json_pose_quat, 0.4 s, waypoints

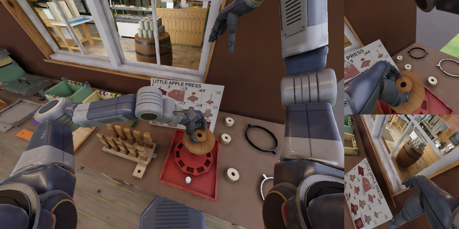R 601 -200 483, 0 0 -100, 94 35 0, 96, tips 15 -12 123, 21 106 124, 4 106 125, -13 107 122, -28 104 102. L 331 -110 264, -31 -36 -88, -75 66 0, 25, tips 15 -20 124, 14 -75 125, 6 -45 63, -10 -43 56, -22 -42 51. Base. Camera 112 -3 641, 65 -2 -76, -2 -100 0
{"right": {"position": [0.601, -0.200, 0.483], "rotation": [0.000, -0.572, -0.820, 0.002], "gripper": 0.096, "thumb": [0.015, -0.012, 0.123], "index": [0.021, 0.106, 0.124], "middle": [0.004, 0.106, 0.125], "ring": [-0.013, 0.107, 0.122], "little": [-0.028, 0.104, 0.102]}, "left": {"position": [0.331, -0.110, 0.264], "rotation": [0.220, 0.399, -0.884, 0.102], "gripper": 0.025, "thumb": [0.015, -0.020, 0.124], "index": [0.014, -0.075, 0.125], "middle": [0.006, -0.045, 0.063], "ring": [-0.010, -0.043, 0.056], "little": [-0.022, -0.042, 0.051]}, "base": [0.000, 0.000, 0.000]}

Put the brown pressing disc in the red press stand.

{"left": {"position": [0.331, -0.109, 0.170], "gripper": 0.010, "thumb": [0.017, -0.046, 0.117], "index": [0.018, -0.049, 0.118], "little": [-0.021, -0.041, 0.052]}}
